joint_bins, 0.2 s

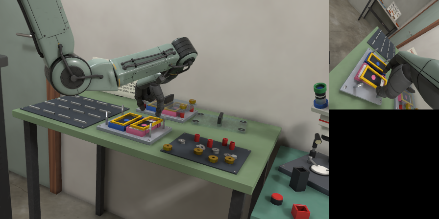R joints 42 12 94 43 -107 -105, 492 -194 89, 22 -3 -97, 31 95 4, 32, tips 19 21 149, 19 91 150, 8 52 88, -14 48 79. Torso joints 736. Camera -491 -542 431, 91 27 -31, 31 -95 8

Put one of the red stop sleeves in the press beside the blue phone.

135 129 128 130 136 148 41 128 132 128 128 125 128 128 128 128 128 128 128 128
